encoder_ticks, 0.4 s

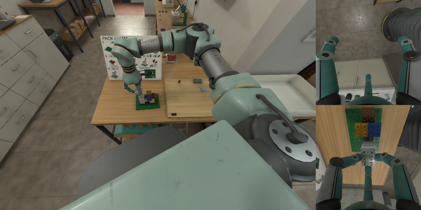R joints 92 25 -98 96 -121 103 89, 506 -104 977, -1 -4 -100, -63 78 -3, 27, tips 0 -25 146, 21 11 145, -14 8 145. L joints 17 110 1 121 -103 116 -99, 291 449 1166, 0 0 -100, 0 -100 0, 142, tips 0 82 147, 71 -41 147, -71 -41 147. Torso joints 414. Base. Head -27 56. Camera 88 -30 1437, 50 -25 -83, -45 -89 0
3098,2336,935,3139,669,3220,3063,27,0,-25,146,21,11,145,-14,8,145,2236,3300,2057,3426,876,3372,917,142,0,82,147,71,-41,147,-71,-41,147,414,0,0,2048,1743,2685

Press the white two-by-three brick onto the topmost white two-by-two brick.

3082,2335,931,3134,661,3207,3067,12,1,-6,137,3,-7,132,-5,2,140,2232,3301,2060,3425,877,3371,917,142,0,82,147,71,-41,147,-71,-41,147,414,0,0,2048,1743,2685
